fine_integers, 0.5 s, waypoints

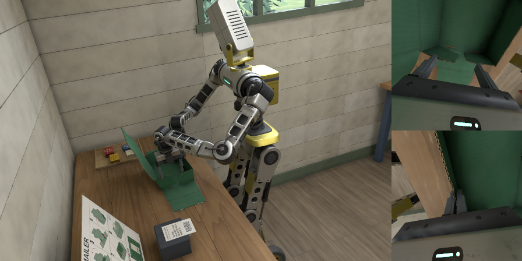R 375 -27 49, 0 13 -99, 100 8 1, 3. L 465 139 98, -6 -1 -100, -99 -10 6, 90. Base. Camera 585 1304 892, -19 -87 -45, -96 27 -10
37479,-2721,4879,-20695,-22358,-1426,287,46518,13936,9779,22947,-20774,-599,9036,0,0,0

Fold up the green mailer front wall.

37498,-2904,3747,-20944,-22171,-1263,0,44353,13612,7302,23459,-21306,521,7331,-2,5,2
